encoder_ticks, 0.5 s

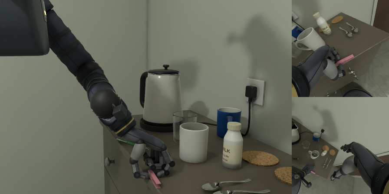R joints 6 135 32 129 -63 61 -124, 385 -214 1461, 0 0 -100, 100 0 0, 96, tips 15 -12 123, 21 106 124, 4 106 125, -13 107 122, -28 104 102. L joints 38 -2 -96 89 0 -75 101, 350 -189 945, -3 -26 -97, -99 11 0, 10, tips 17 -29 106, 18 -64 107, 6 -43 74, -10 -40 66, -21 -39 59. Torso joints 925. Camera 107 -774 1277, 35 92 -19, 93 -36 0
2116,3586,2407,3515,1329,2747,641,96,15,-12,123,21,106,124,4,106,125,-13,107,122,-28,104,102,2480,2029,951,3061,2044,1197,3194,10,17,-29,106,18,-64,107,6,-43,74,-10,-40,66,-21,-39,59,925

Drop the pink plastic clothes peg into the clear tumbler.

2114,3586,2407,3514,1328,2746,640,96,15,-12,123,21,106,124,4,106,125,-13,107,122,-28,104,102,2479,2029,950,3059,2044,1198,3195,7,17,-29,107,18,-58,108,6,-43,74,-9,-40,66,-21,-39,59,925
